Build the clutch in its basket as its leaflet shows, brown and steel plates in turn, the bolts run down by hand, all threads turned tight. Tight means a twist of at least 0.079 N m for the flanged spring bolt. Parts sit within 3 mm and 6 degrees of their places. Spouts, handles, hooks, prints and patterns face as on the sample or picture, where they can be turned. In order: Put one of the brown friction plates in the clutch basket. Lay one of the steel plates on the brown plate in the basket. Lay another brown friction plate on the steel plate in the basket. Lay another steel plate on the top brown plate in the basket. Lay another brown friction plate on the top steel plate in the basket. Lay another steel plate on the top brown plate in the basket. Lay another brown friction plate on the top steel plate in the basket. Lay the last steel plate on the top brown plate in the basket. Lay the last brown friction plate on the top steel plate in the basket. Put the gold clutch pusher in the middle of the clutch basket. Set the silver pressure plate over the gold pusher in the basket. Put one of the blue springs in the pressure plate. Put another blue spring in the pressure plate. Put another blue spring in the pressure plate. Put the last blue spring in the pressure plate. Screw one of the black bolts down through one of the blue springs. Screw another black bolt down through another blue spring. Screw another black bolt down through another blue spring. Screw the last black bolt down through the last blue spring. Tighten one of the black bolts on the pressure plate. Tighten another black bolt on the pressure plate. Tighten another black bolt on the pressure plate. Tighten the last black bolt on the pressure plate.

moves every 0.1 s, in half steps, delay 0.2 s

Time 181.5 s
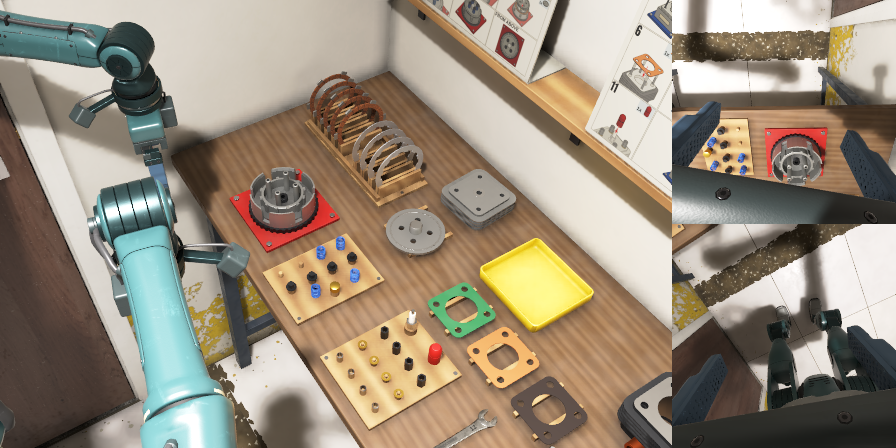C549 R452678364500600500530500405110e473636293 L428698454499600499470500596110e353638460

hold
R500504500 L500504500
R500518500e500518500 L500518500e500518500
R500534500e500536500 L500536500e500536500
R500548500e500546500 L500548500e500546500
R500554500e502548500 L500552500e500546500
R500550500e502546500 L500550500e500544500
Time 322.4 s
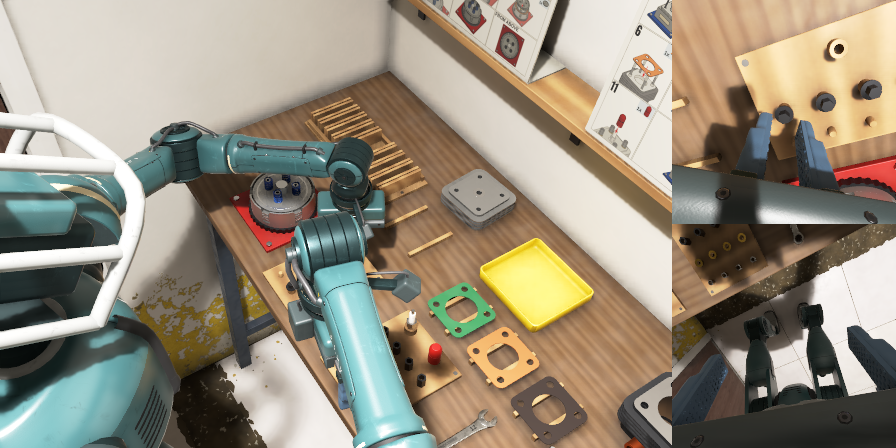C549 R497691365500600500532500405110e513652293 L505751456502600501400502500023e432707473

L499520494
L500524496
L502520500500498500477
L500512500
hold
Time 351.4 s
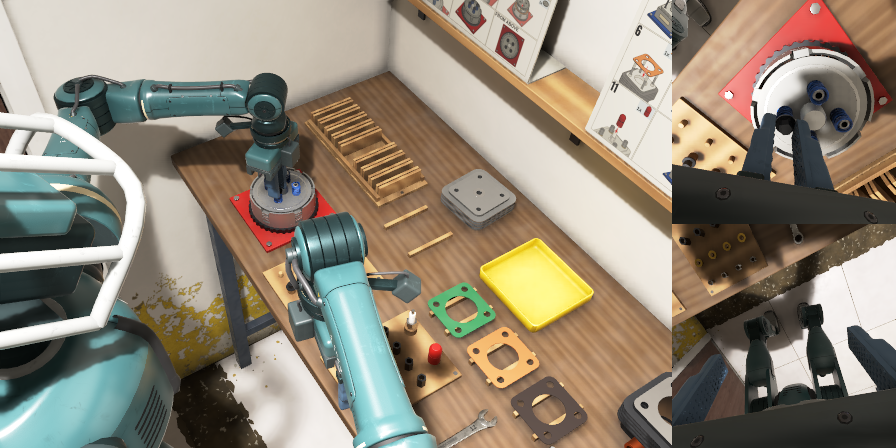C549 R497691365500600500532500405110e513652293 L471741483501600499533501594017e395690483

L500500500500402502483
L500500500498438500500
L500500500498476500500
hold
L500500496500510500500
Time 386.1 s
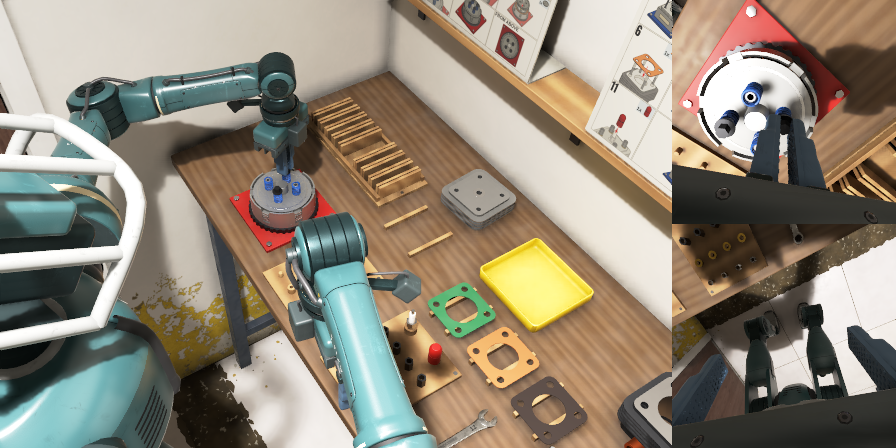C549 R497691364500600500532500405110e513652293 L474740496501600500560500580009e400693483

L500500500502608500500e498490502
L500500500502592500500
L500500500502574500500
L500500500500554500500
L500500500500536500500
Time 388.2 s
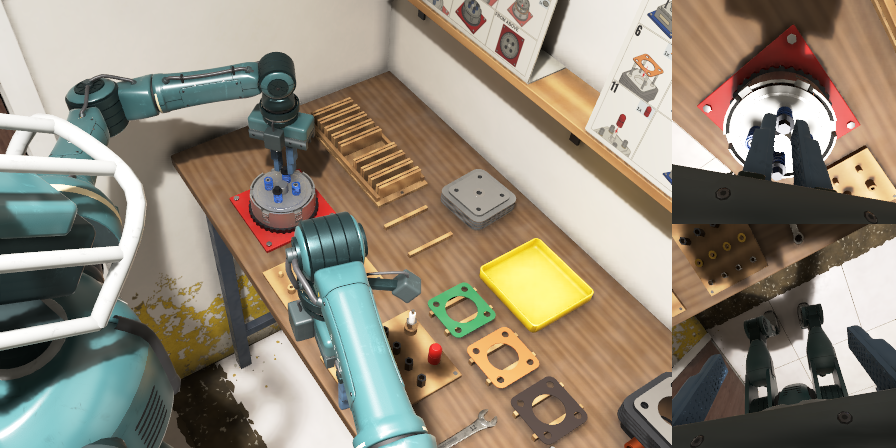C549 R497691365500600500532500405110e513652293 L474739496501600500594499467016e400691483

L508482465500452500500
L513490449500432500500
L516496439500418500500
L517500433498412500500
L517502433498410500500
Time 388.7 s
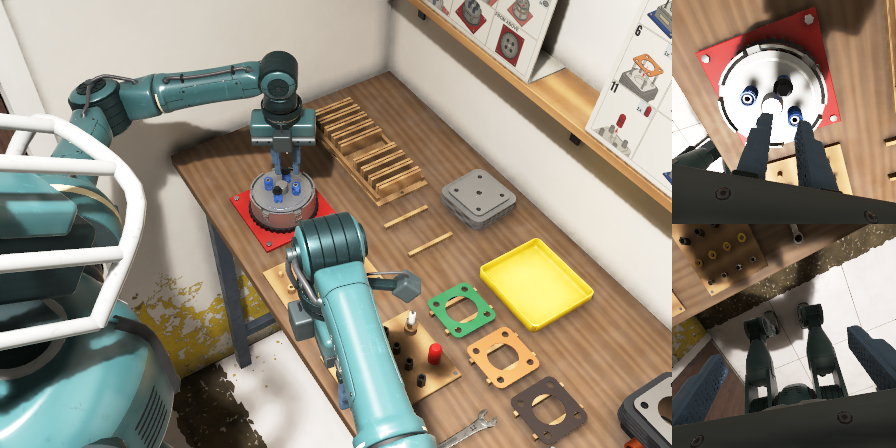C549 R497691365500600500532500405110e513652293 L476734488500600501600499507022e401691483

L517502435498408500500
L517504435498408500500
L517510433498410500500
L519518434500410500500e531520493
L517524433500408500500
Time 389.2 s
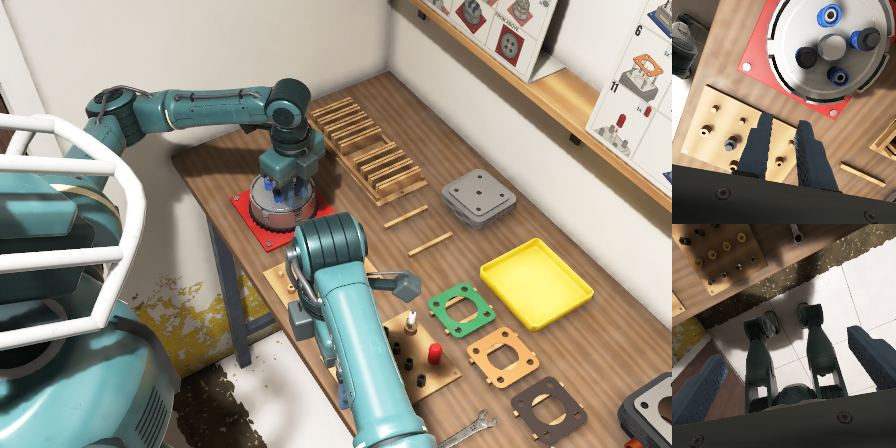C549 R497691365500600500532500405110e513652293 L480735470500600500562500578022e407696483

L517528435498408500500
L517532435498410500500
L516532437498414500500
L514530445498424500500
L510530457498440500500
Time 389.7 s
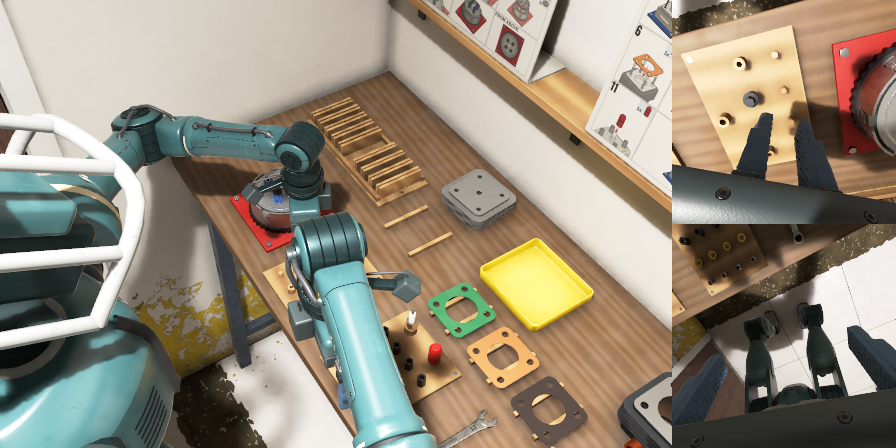C549 R497691365500600500532500405110e513652293 L485742452500600500484500599022e416703480

L507530475500464500500
L503530488500484500500
L500518498
hold
hold
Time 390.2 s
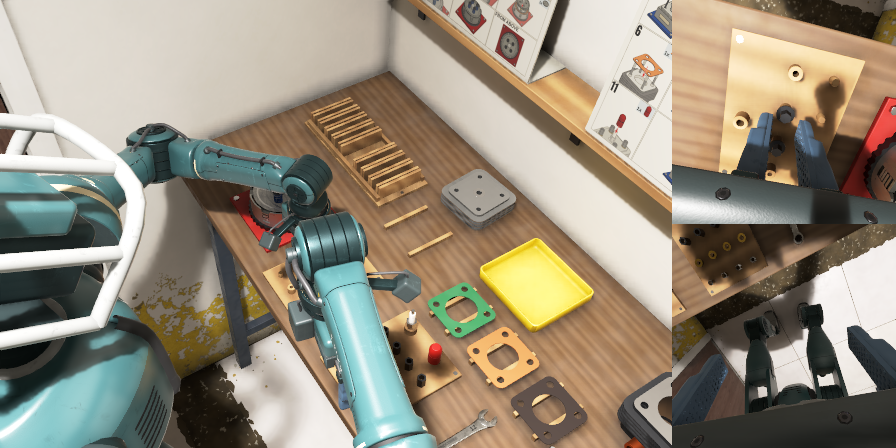C549 R497691365500600500532500405110e513652293 L487750444500600500448500586022e421710476

hold
L500510500
L500520500500500498500
L500522500
L500520500500500500478
hold
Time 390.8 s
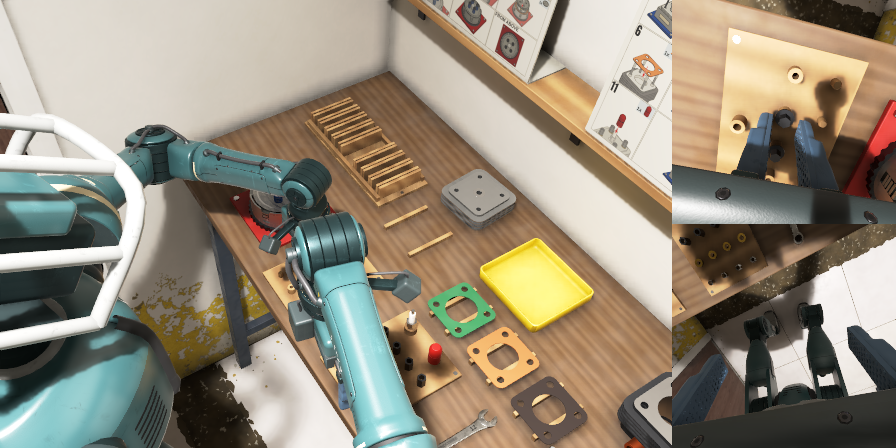C549 R497691365500600500532500405110e513652293 L487753444500600500448501586022e420711476

L500504500
hold
L500498500
L500486500
L500470500
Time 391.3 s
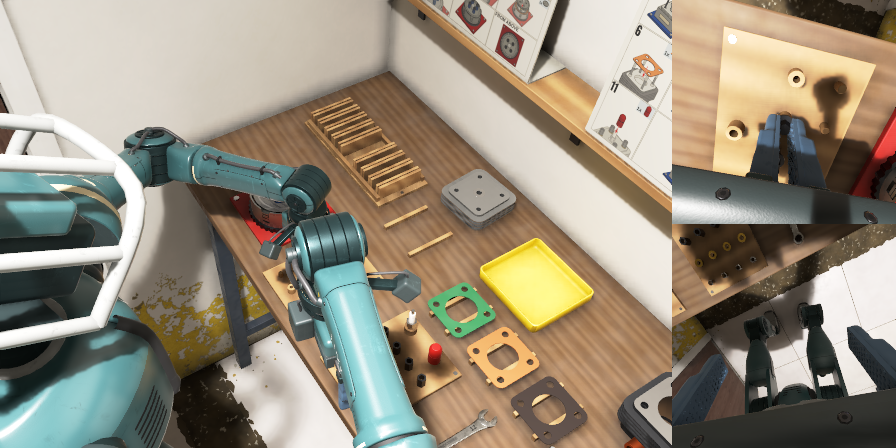C549 R497691365500600500532500405110e513652293 L487755444500600499448501586009e419712476

L500450504500496500500
L499438508500490500500e507466513
L498444524500470500500e498456518
L492456539500448502500e486462517
L489464551498430502500e476460518
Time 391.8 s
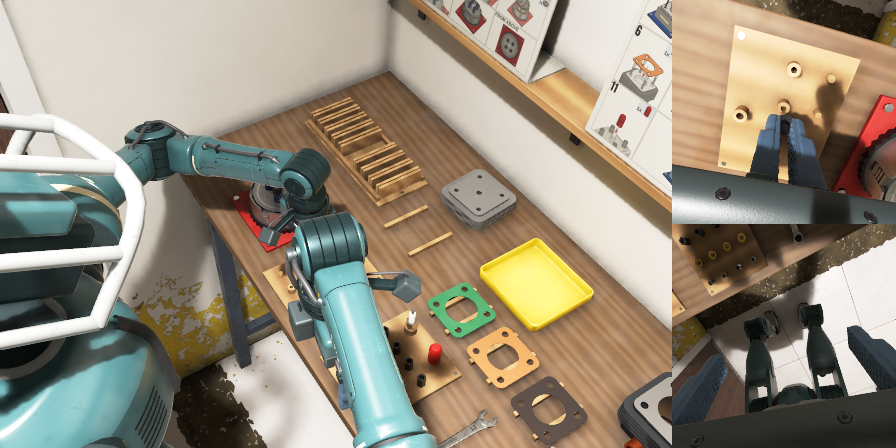C549 R497691365500600500532500405110e513652293 L487745445501600500445501584009e421708477

L490468557500418500500e474464515
L490472561500414500500
L488476563500414500500
L488484563500414500500
L488490561500416500500
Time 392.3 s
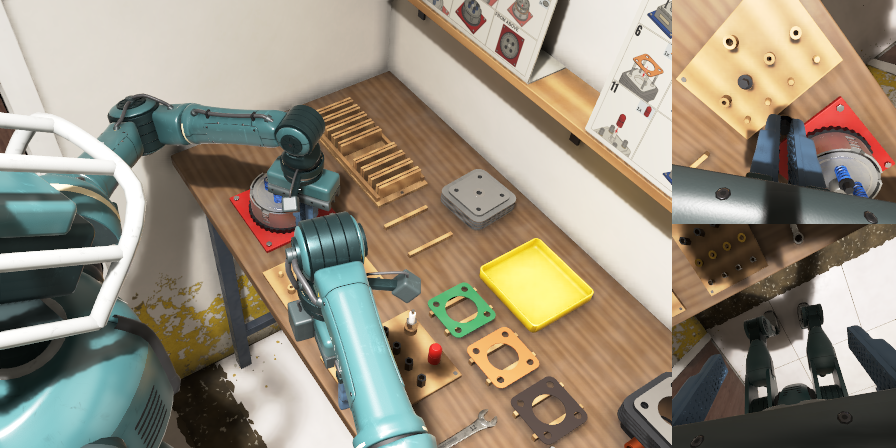C549 R497691365500600500532500405110e513652293 L484735459500600499406500534009e415698481

L488494561500416500500
L488498561500414500500
L488500561500414500500
L488500559502418500500
L491500551502430500500
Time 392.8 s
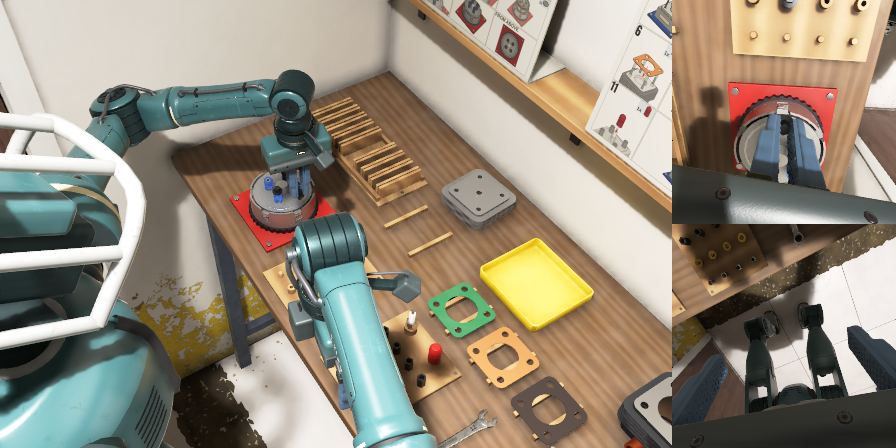C549 R497691365500600500532500405110e513652293 L481733477500600499414499449009e408695483

L492504541500442500500
L495514526500464500500
L497524512500484500500
L500520504500494500500
L500512500
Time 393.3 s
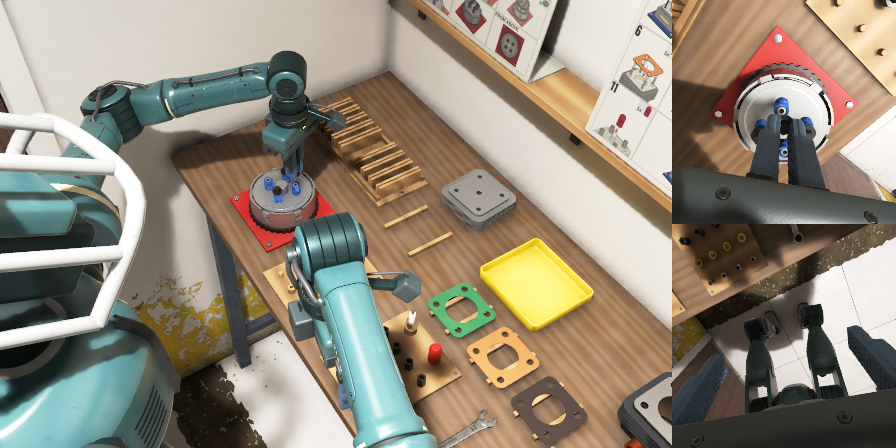C549 R497691365500600500532500405110e513652293 L479734488500600499450499413009e406695483

hold
hold
hold
hold
L502504500502500500500
L502508500e498492502
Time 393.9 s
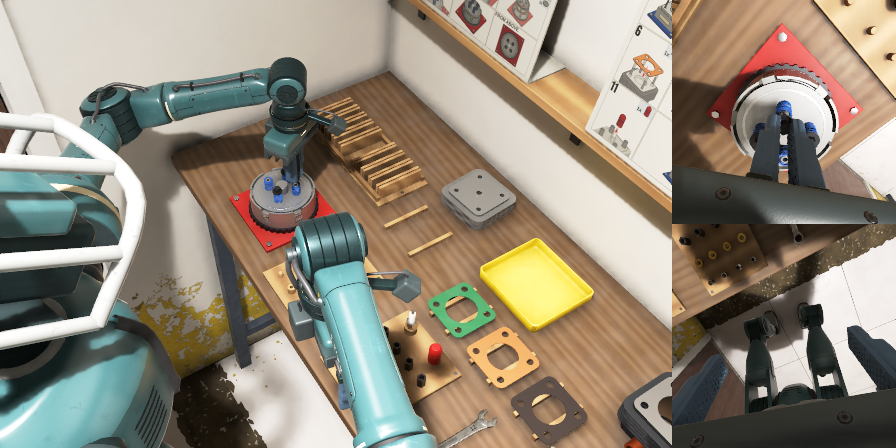C549 R497691365500600500532500405110e513652293 L479737488500600499452499412009e405695483

L500510500e498494502
L500508500
L500510500
L500508500
hold
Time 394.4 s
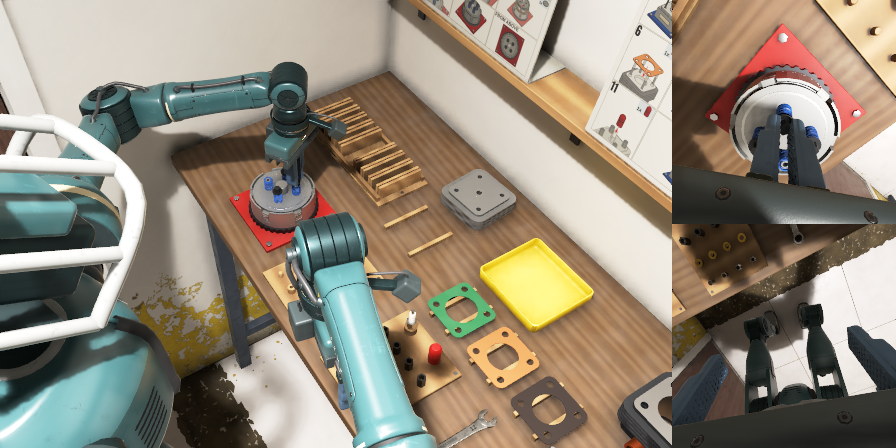C549 R497691365500600500532500405110e513652293 L479739488500600500452500412009e405695483

hold
L500504500500550500500
L500504500500598502500
L500504500500618502500
L500504500500620502500
L500504500500620500500
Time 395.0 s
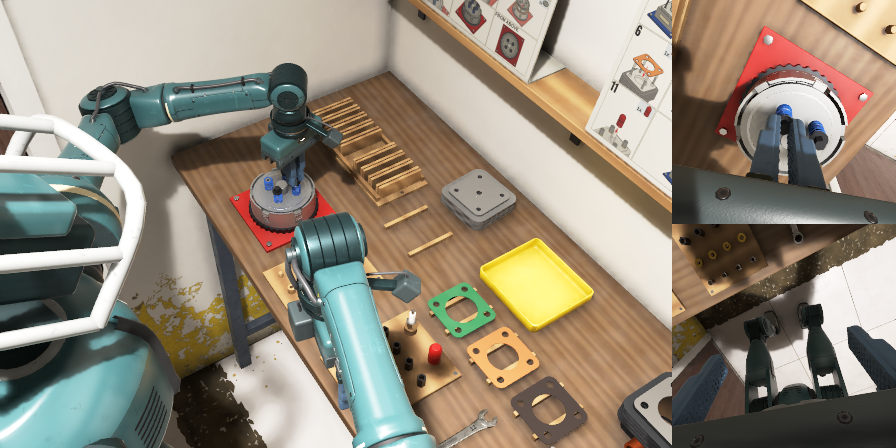C549 R497691364500600500532500405110e513652293 L479739488500600500425500433009e405695483

L500504500500620502500
L500504500500620502500
L500504500500622502500
L500504500500622502500
L500504500500620502500e498490502
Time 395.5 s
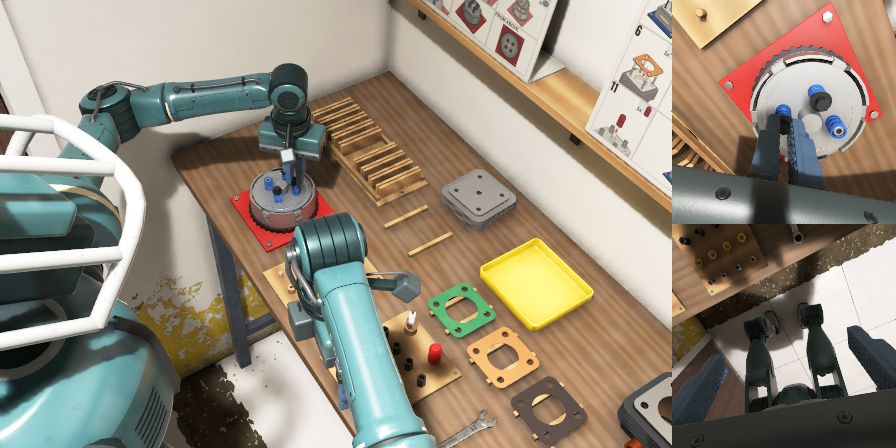C549 R497691364500600500532500405110e513652293 L479740488500600500407500536009e405694483

L500504500500620502500
L500504500500620502500
L500504500500620502500
L500504500500614502500
L500504500500588500500
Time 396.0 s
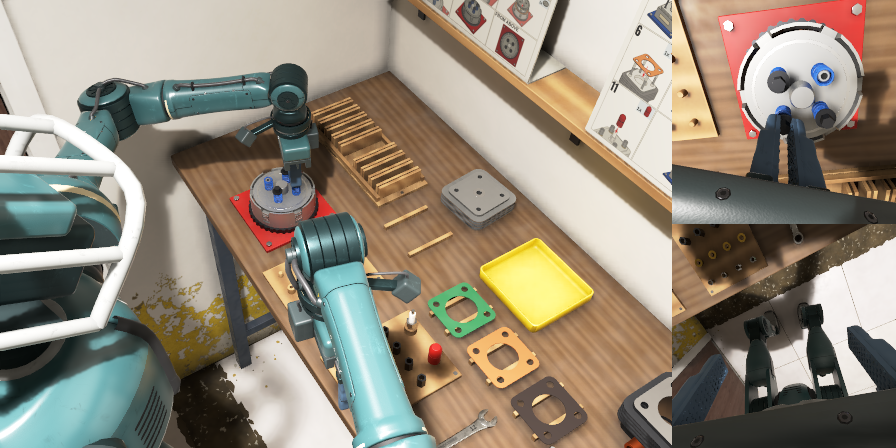C549 R497691364500600500532500405110e513652293 L479740488500600500502500600009e405693483

L500504500500558500500
L500504500500544500500
L500504500500540502500
L500504500500540502500
L500504500500546500500
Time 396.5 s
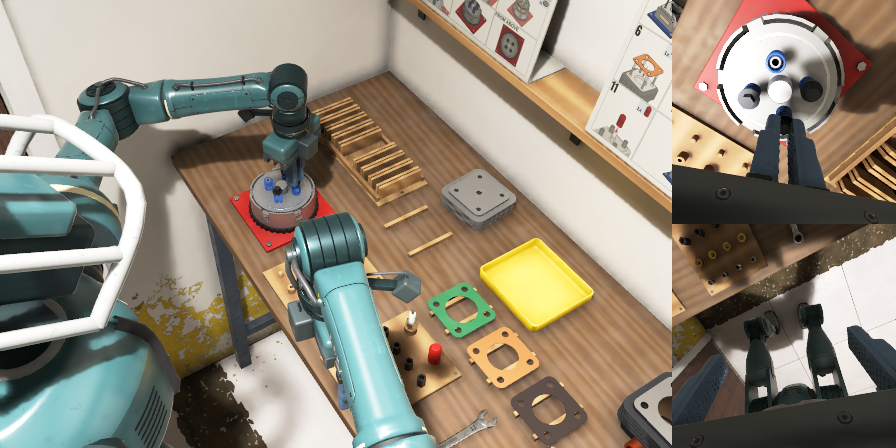C549 R497691364500600500532500405110e513652293 L479740488500600500559500581009e404693483

L500504500500572500500
L500504500500602502500
L500504500502616502500
L500504500500620500500
L500504500500620502500
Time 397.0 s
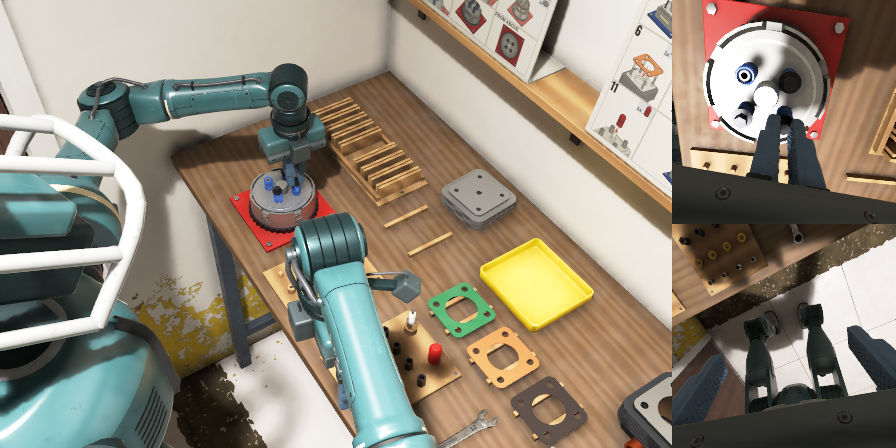C549 R497691364500600500532500405110e513652293 L479740488500600500594500533009e405693483

L500504500500620502500
L500504500500620502500e498490502
L500504500500612500500
L500502500500572500500
hold
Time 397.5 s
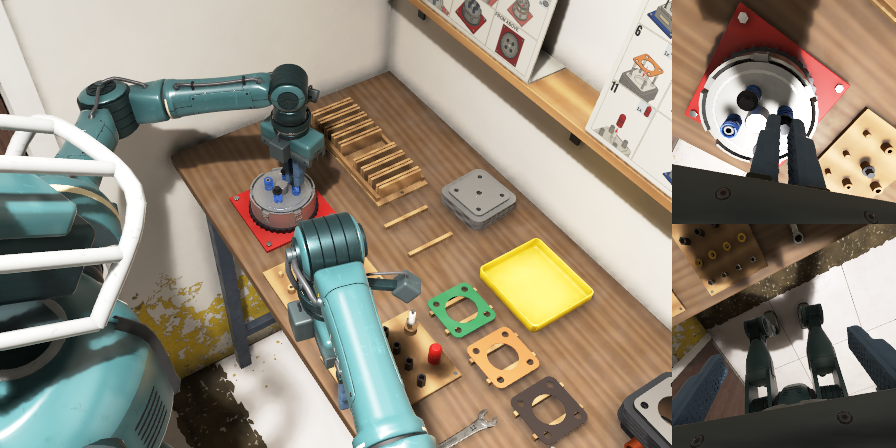C549 R497691364500600500532500405110e513652293 L479740488500600501572501431009e404692483

hold
hold
L500502500500500502510
L500500500500492500508
L502498500500452500500
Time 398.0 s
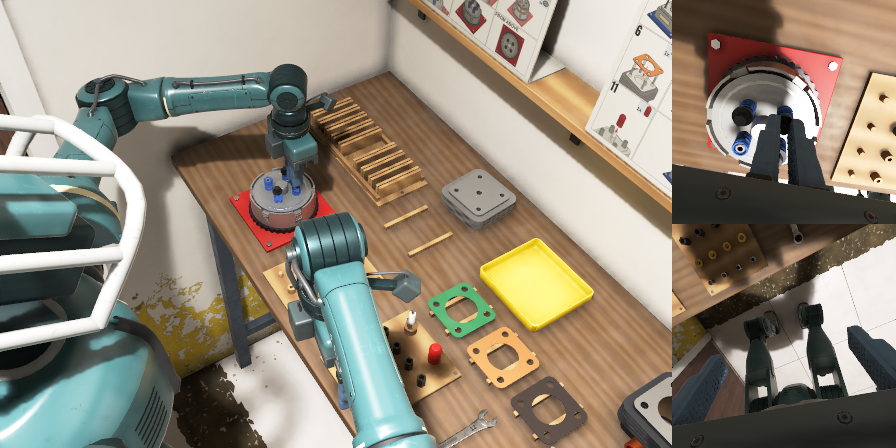C549 R497691365500600500532500405110e513652293 L479740488500600501547500412009e404691483

L500496500500408500500
L500498500500388498500
L500500500500384498500
L500500500500382500500
L500500500500382500500
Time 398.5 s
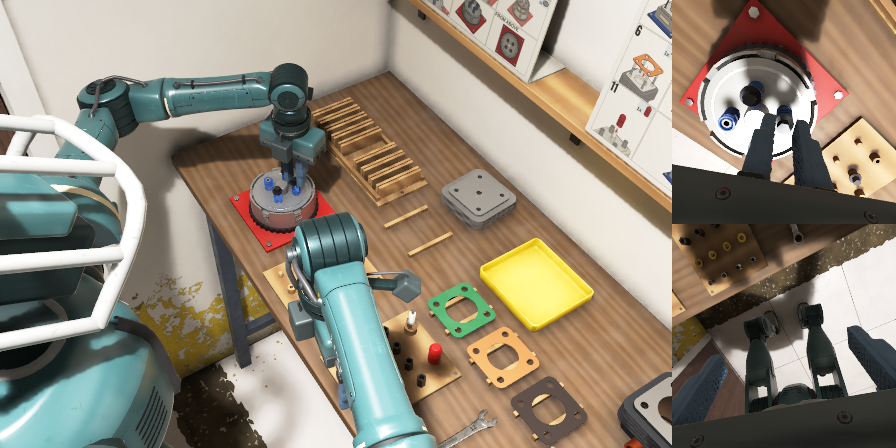C549 R497691365500600500532500405110e513652293 L479739488500600500595500470017e404692483

L500500500500382498500
L500500500500382498500
L500500500500382500500
L500500500500382500500e502498500
L500500500500382498500
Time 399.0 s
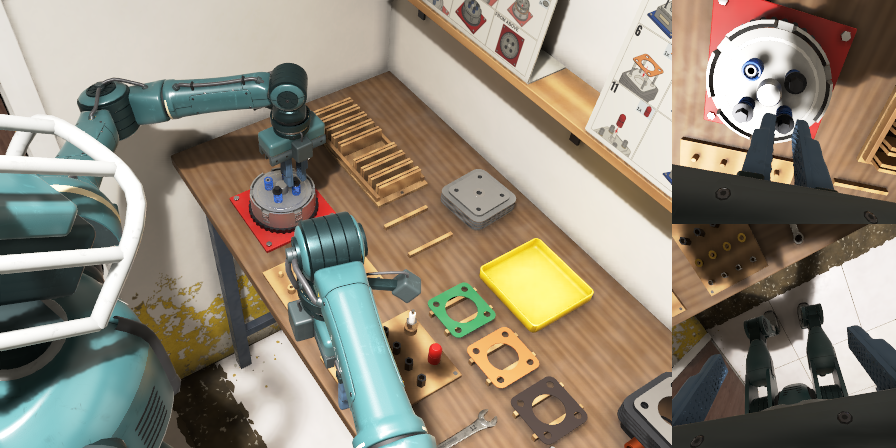C549 R497691365500600500532500405110e513652293 L479739488500600501578500563017e404693483

L500500500500382498500
L500502500500382498500
L500500500500382498500
L500500500500384500500
L500500500498384500500
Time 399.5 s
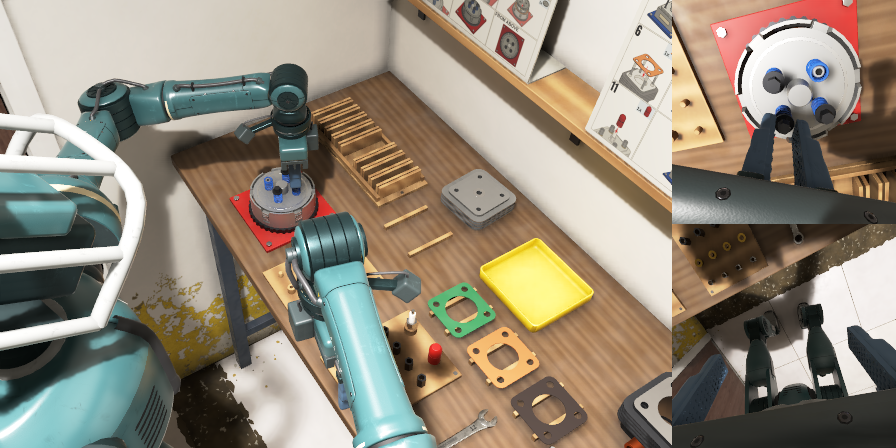C549 R497691365500600500532500405110e513652293 L479739488500600501479499598017e405693483

L500500500500382498500
L500500500500382498500e500498500
L500500500500382498500
L500500500500382498500
L500502500500382500500
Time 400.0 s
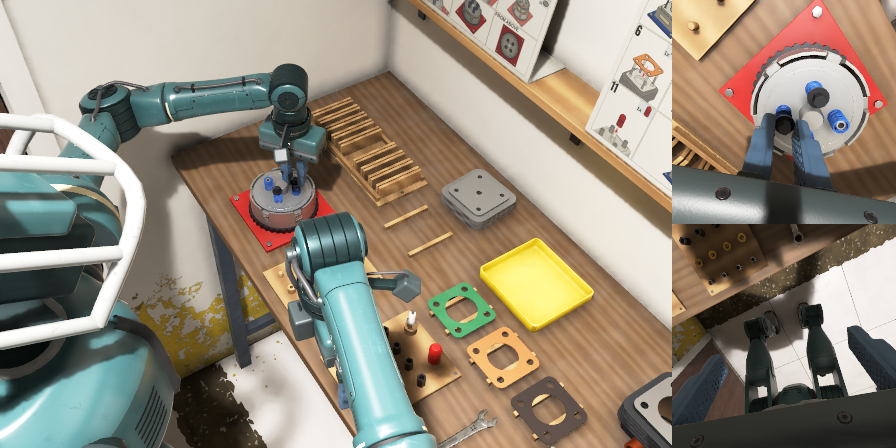C549 R497691365500600500532500405110e513652293 L479739488500600501404500528017e405694483

L500500500500382500500
L500500500500382498500e500500500
L500500500500392498483
L500498500500432498500
L500500500500474500500
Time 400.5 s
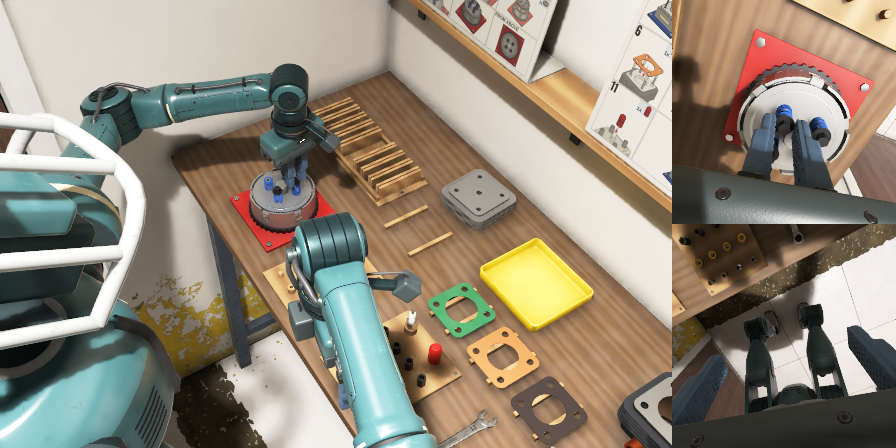C549 R497691365500600500532500405110e513652293 L479740488499600501431500428016e405695483

hold
L500500500500508500500
L500500500500550500500
L500500500500592500500
L500500500500614500500
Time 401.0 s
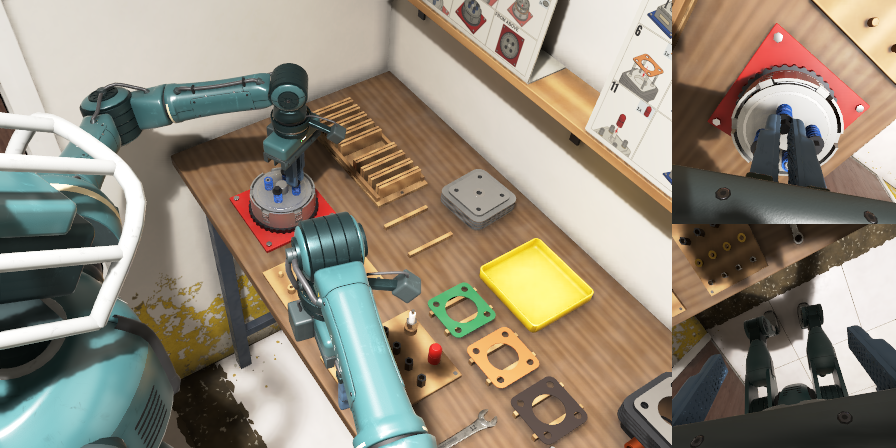C549 R497691365500600500532500405110e513652293 L479739488499600501442500419009e405695483

L500500500500618502500
L500500500500618502500
L500500500500616502500
L500500500500616502500e500490502
L500500500500618502500
